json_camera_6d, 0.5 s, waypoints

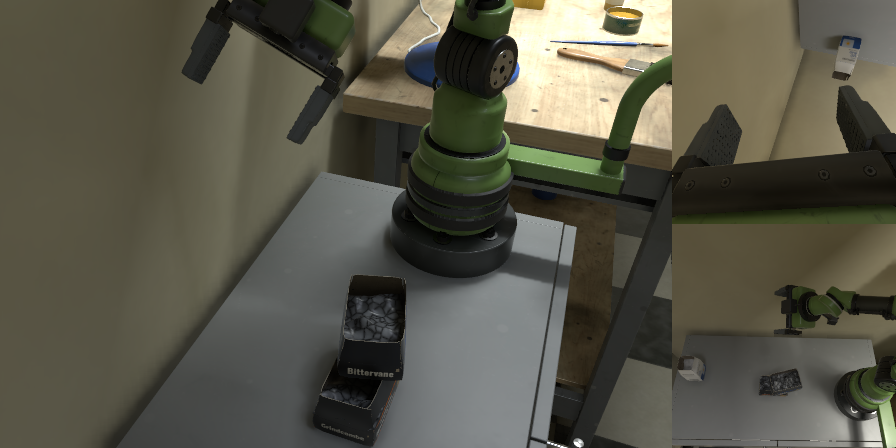R -76 -110 553, -52 85 11, 85 52 0, 94. Camera 587, 0 -79 -61
{"arm": {"position": [-0.076, -0.110, 0.553], "rotation": [0.059, -0.088, 0.994, 0.852, 0.523, -0.004], "gripper": 0.094}}

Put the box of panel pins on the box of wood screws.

{"arm": {"position": [-0.036, -0.053, 0.586], "rotation": [-0.766, -0.427, 0.481, 0.478, 0.123, 0.870], "gripper": 0.094}}
